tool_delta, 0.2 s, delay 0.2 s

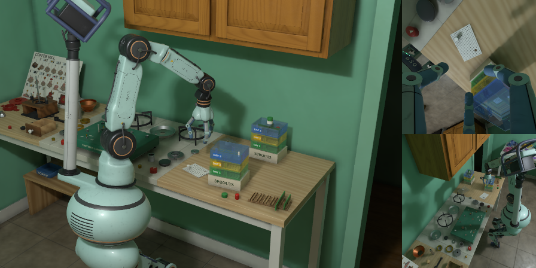R 7 930 2057, -3 100 0, 97 3 -24, 69, tips 0 -49 147, 33 19 147, -35 20 147. Base. Camera 1116, 0 41 91, 100 0 0

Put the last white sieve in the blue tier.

R518457588502500493466t500519500i486492500m514491500 B500500500
